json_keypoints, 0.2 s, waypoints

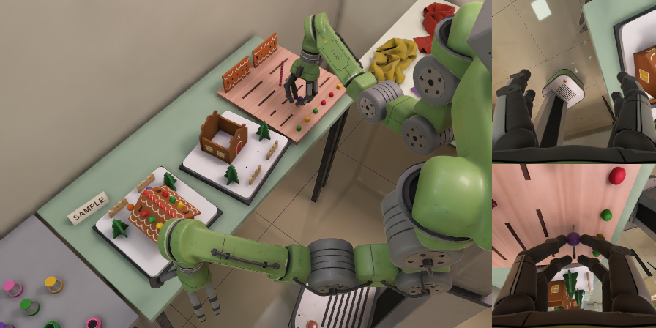R 445 -388 52, 4 31 -95, -96 29 5, 19, tips 18 -18 147, 18 17 146, -18 13 145, -18 -11 145. L 460 336 136, 0 0 -100, 74 -67 0, 126, tips 18 74 147, 18 -74 147, -18 -74 147, -18 74 147. Base. Camera 236 586 1100, 21 -52 -83, -92 -38 0
{"right": {"points": [440.2, -425.6, 165.8, 463.6, -393.7, 50.9, 426.7, -382.5, 53.0], "thumb": [18.1, -17.6, 146.6], "index": [18.4, 17.0, 146.0], "middle": [-18.4, 13.0, 144.9], "ring": [-18.4, -11.3, 144.7]}, "left": {"points": [460.4, 336.7, 255.5, 514.3, 287.2, 135.6, 406.2, 385.5, 135.5], "thumb": [18.4, 74.0, 146.6], "index": [18.4, -74.1, 146.5], "middle": [-18.4, -74.1, 146.5], "ring": [-18.4, 74.1, 146.5]}, "base": [0.0, 0.0, 0.000]}

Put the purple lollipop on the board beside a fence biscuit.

{"right": {"points": [440.0, -425.7, 166.5, 456.4, -391.7, 52.0, 433.7, -384.9, 53.2], "thumb": [18.1, -14.2, 145.6], "index": [18.4, 11.8, 144.5], "middle": [-18.4, 12.8, 144.9], "ring": [-18.4, -10.8, 144.6]}, "left": {"points": [460.1, 336.7, 255.7, 514.0, 287.3, 135.8, 405.9, 385.5, 135.6]}}
